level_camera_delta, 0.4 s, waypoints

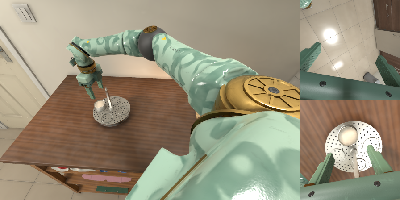R -254 448 496, 1 100 1, 26 -2 96, 66. L -373 283 -64, -13 86 -50, -56 -48 -68, 110. Base. Head -53 46. Camera 610, 0 72 70, 100 0 0

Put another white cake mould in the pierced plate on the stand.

R653554491499536500500 L501500501500500500500 B500500500
